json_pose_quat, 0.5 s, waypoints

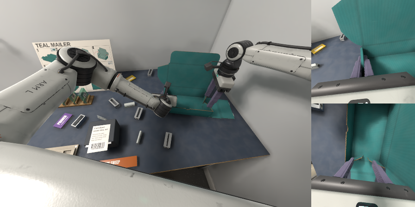R 559 -192 78, -3 2 -100, 100 4 -3, 72. L 597 57 35, 84 6 -54, 8 -100 0, 9. Base. Head 12 52. Camera 138 17 511, 61 13 -79, 21 -98 0
{"right": {"position": [0.559, -0.192, 0.078], "rotation": [0.018, -0.692, -0.721, 0.006], "gripper": 0.072}, "left": {"position": [0.597, 0.057, 0.035], "rotation": [0.017, -0.878, -0.034, -0.478], "gripper": 0.009}, "base": [0.000, 0.000, 0.000], "head": [0.209, 0.909]}

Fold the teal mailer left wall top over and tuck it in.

{"right": {"position": [0.557, -0.198, 0.059], "rotation": [0.018, -0.692, -0.722, 0.017], "gripper": 0.075}, "left": {"position": [0.600, 0.061, 0.006], "rotation": [0.027, -0.882, -0.045, -0.469], "gripper": 0.008}, "head": [0.207, 0.907]}
